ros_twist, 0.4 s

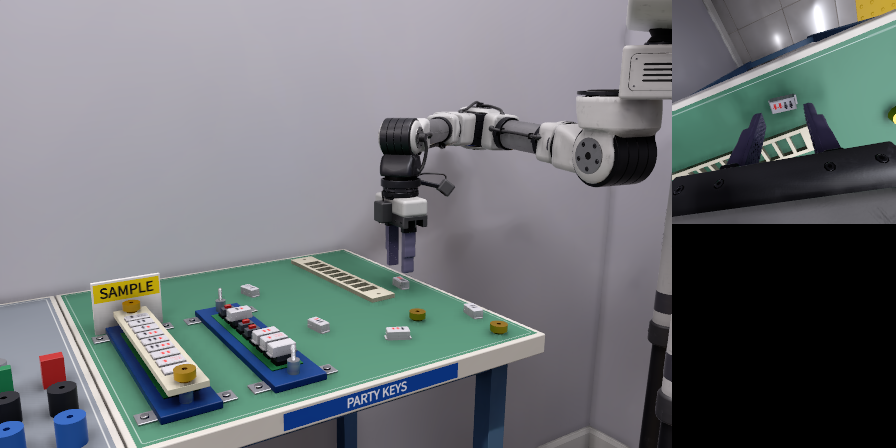R 575 132 867, -1 1 -100, -72 69 2, 46. Base. Camera 239 1177 1186, 39 -89 -22, -92 -40 -1

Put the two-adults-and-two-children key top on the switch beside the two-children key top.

twist: {linear: {x: -0.003, y: -0.003, z: -0.014}, angular: {x: 0.00, y: 0.00, z: 0.06}}
gripper: {position: 0.046}
cmd_vel: {linear: {x: 0.000, y: 0.000}, angular: {z: 0.000}}
